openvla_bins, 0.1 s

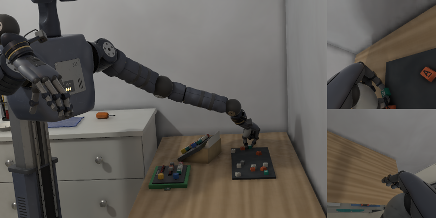R -268 4 1205, 7 98 21, 85 5 -53, 96, tips 15 -12 123, 21 106 124, 4 106 125, -13 107 122, -28 104 102. L 382 159 2261, -5 90 43, -89 15 -42, 5, tips 15 -32 124, 15 -61 125, 6 -44 73, -10 -40 65, -22 -39 59. Base. Camera 675, -7 -98 -21

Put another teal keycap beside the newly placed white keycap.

128 128 128 128 128 128 255 128 128 128 128 128 128 128 128 128 128 128 128 128 128 128 127 121 126 128 128 128 0 128 128 128 128 128 128 128 128 127 128 128 127 128 128 128 128 128 128
